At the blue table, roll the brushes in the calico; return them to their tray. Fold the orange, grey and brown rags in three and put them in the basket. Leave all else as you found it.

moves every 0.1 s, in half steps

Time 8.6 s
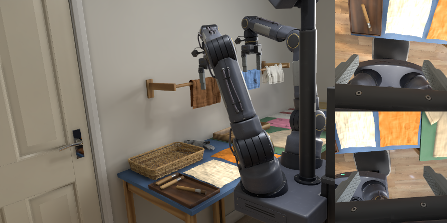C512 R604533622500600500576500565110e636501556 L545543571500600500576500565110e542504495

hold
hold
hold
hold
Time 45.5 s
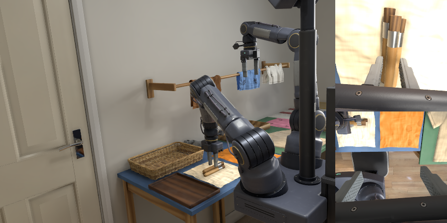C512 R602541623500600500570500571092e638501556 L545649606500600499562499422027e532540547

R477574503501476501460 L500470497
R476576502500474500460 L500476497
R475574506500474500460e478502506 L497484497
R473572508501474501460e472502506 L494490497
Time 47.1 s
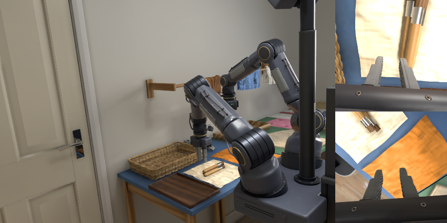C512 R574605632500600499492501600028e609510571 L530643608500600499562499422027e525540543

R458572509501468501500 L472498503
R458572509501468501500 L472498503
R453572508501466501500 L470502505
R448574508501464501500e446548534 L468506505
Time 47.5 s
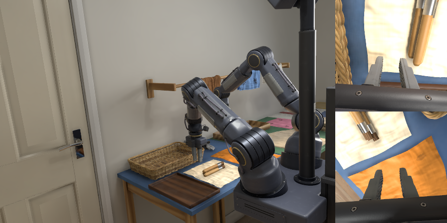C512 R565620634500600500469501595028e600517579 L524643609500600499562499422027e523542543

R442576508501462501500 L463510504
R444574507500462500500 L463512504
R448572505500466500500 L468516505
R456566505501472501500 L475516503
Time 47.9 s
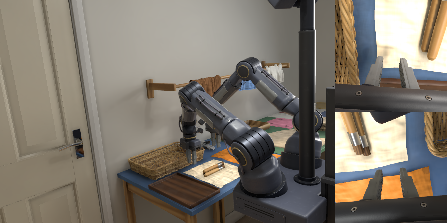C512 R553636635501600499444501583028e589529586 L517646610500600499562499422027e520546544

R469556504501482501500 L484516502501500501500
R482550502 L492516500
R492544500501498501500 L497520500
R494540500 L499522499
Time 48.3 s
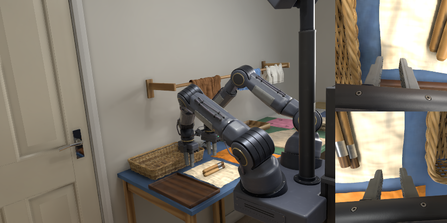C512 R548648636500600500438500578028e584537590 L514650611500600500562500422027e519549545

R496536499 L499524499
R497534500500500500500e482528507 L500522500
R497526500 L501518499
R499518499 L503514497
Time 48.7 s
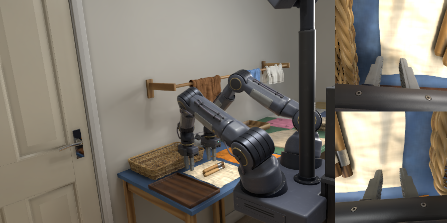C512 R547655636500600500437500578028e581541591 L514655611500600500562500422027e518551546

R499508499 L501508499
R501502499
hold
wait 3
R503496497
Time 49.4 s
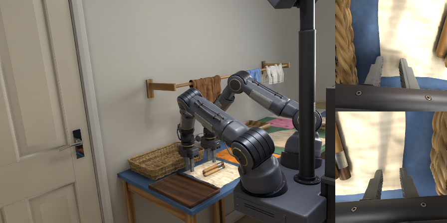C512 R547656636500600500437500578028e581542592 L514656611500600500562500422027e518552547

hold
hold
hold
R500502500 L501500499
R500504500 L501502499
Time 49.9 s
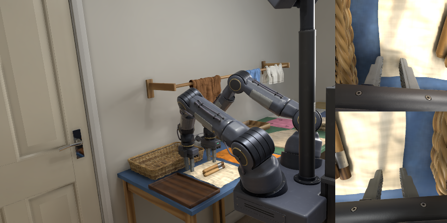C512 R547656636500600500437500578028e581542592 L514656611500600500562500422027e518552547

R501506499 L500504497
R501506499 L500506497
R501506499 L501506499
R500506497 L501506499
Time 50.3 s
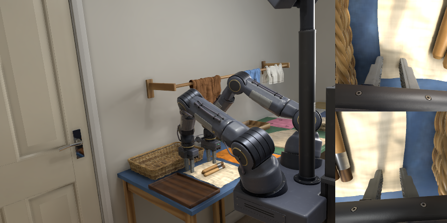C512 R547658636500600500437500578028e581543592 L514658611500600500562500422027e518553547

R500504497 L501504499
R501502499 L500504497
hold
hold
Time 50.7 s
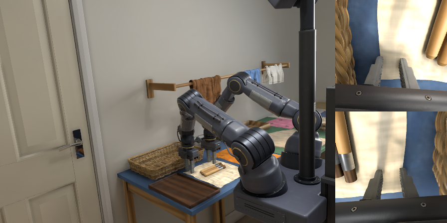C512 R547658636500600500437500578028e580544592 L514658611500600500562500422027e518554547

L501500499
R501500499500500500497 L501500499500500500497
R501500499500500500508
hold
R501500499500500500497 L501500499500500500496
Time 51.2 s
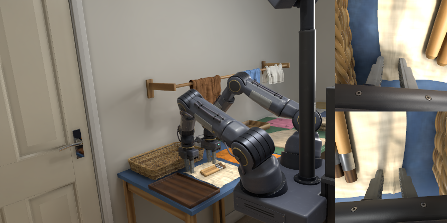C512 R547658636500600500437500578026e580544592 L514658611500600500562500422024e518554547

hold
L501500499500500500497
R501500499500500500497
L501500499500500500497
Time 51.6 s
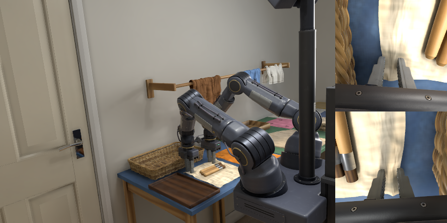C512 R547658636500600500437500578020e580544592 L514658611500600500562500422018e518554547

R501500499500500500497
L500500497500500500497
R501500499500500500497
L501500499500500500497
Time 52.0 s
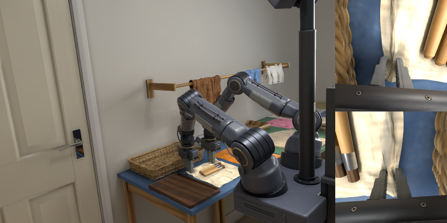C512 R547658636500600500437500578014e581544592 L514658611500600500562500422012e518554547

R501500499500500500497
L501500499500500500497
R501500499500500500497
L500500497500500500497
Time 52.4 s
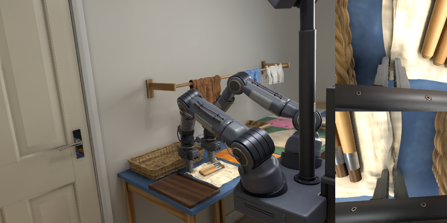C512 R547658636500600500437500578008e581544592 L514658611500600500562500422003e518554547

hold
hold
hold
hold
R501500499500500500497 L501500499500500500497
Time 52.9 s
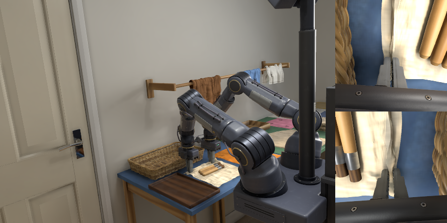C512 R547658637500600500437500578008e581544593 L514658611500600500562500422002e518554547

hold
hold
L501500499500500500504
hold
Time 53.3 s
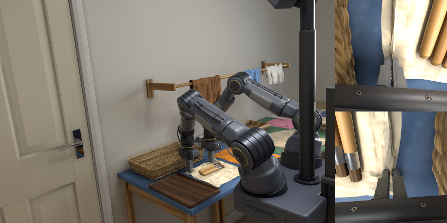C512 R547658637500600500437500578005e581544593 L514658611500600500562500422002e518554547

hold
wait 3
R503490494 L501490496
R505480491 L504480493
R507470490 L507470493
